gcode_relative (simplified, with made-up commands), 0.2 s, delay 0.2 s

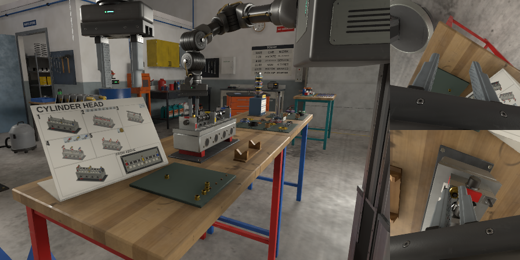R 496 -324 189, 0 0 -100, 96 29 0, 12. L 447 280 335, 0 1 -100, 100 5 0, 48. Base. Camera 196 679 343, 28 -94 -21, -96 -28 0

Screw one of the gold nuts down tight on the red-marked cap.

T1 G91 G1 X0.0 Y0.0 Z0.0 A0.0 B0.0 C-24.2 S0.3
